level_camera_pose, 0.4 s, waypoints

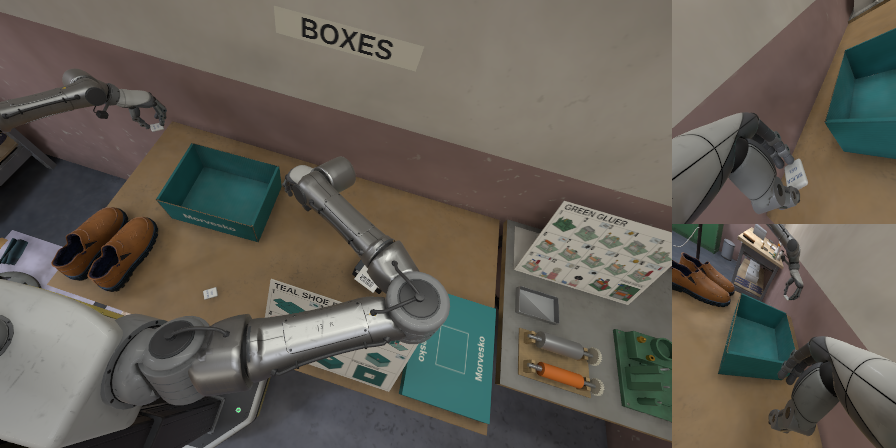R -39 792 485, 0 100 0, -72 0 69, 46, tips 13 19 134, 25 82 136, 6 82 136, -12 82 131. L -570 877 825, 7 100 7, -85 9 -53, 32, tips 13 -17 134, 25 -63 136, 6 -67 136, -11 -59 132. Base. Camera 1062, 8 89 45, 100 -9 0
R490698371500600500428500569046t500500500i500500500m500500500r500500500 L358719456507600507415509447032t500500500i500500500m500500500r500500500 B500500500

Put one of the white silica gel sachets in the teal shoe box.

Rr500499500 L379717437480597515442501418017t499489499i499506498m500506498
